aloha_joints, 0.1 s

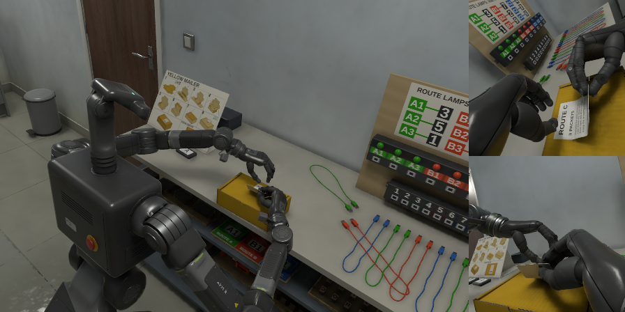R joints 11 44 -9 104 130 -28 -32, 502 -197 967, 28 91 -30, 79 -5 61, 0, tips 15 42 124, 21 53 125, 4 52 125, -13 50 121, -28 50 109. L joints 78 9 -71 74 72 -42 -2, 572 -158 968, 17 -33 -93, -43 82 -37, 21, tips 15 -29 124, 21 -65 125, 4 -65 125, -12 -66 122, -28 -67 109. Torso joints 263. Base. Camera -419 -743 1805, 68 50 -54, 63 -78 7
[1.370, 0.148, -1.244, 1.292, 1.263, -0.738, -0.034, 0.21, 0.015, -0.029, 0.124, 0.021, -0.065, 0.125, 0.004, -0.065, 0.125, -0.012, -0.066, 0.122, -0.028, -0.067, 0.109, 0.197, 0.759, -0.160, 1.819, 2.266, -0.490, -0.563, 0.00, 0.015, 0.042, 0.124, 0.021, 0.053, 0.125, 0.004, 0.052, 0.125, -0.013, 0.050, 0.121, -0.028, 0.050, 0.109, 0.263, 0.000, 0.000, 0.000]

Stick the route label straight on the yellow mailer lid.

[1.358, 0.085, -1.251, 1.211, 1.254, -0.709, -0.062, 0.22, 0.015, -0.029, 0.124, 0.021, -0.065, 0.125, 0.004, -0.065, 0.125, -0.012, -0.066, 0.122, -0.028, -0.068, 0.109, 0.197, 0.760, -0.162, 1.822, 2.265, -0.487, -0.562, 0.00, 0.016, 0.053, 0.120, 0.020, 0.043, 0.121, 0.004, 0.050, 0.124, -0.012, 0.048, 0.121, -0.028, 0.050, 0.109, 0.263, 0.000, 0.000, 0.000]
